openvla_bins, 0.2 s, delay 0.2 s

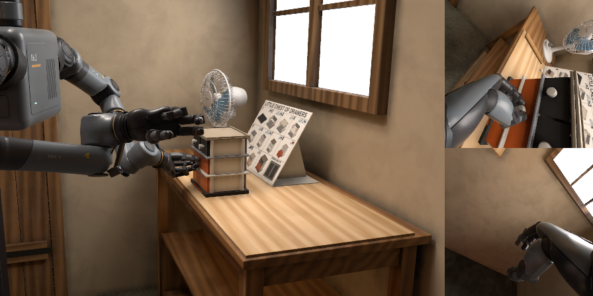R -77 -34 931, 52 7 -85, 83 -25 50, 50, tips 17 14 124, 27 80 125, 6 80 125, -13 40 67. L -96 48 1679, 95 -5 30, 23 -53 -82, 10, tips 16 -31 124, 24 -58 125, 6 -57 124, -14 -42 56. Base. Camera 1262, 1 -98 -21

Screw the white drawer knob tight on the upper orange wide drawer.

128 128 128 128 128 128 133 128 128 128 128 128 128 128 128 128 128 128 128 128 128 127 144 126 132 0 128 128 128 128 128 128 128 128 128 128 128 128 128 128 128
